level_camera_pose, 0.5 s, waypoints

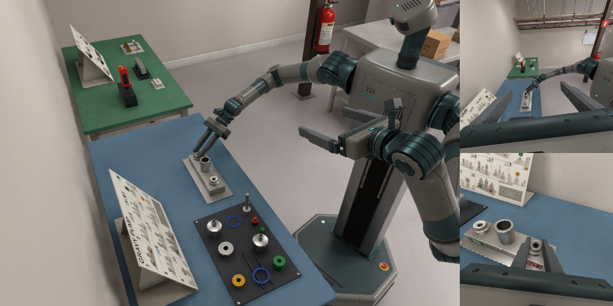R -151 1004 1170, -61 60 -51, -64 0 77, 31. L 238 499 697, -43 31 85, 88 -9 47, 128. Base. Camera 1076, 0 65 76, 100 1 0
R462751543439560449436500577031 L559625424457531585588491547128 B500500500

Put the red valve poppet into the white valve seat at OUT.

R462750543439560449436500577043
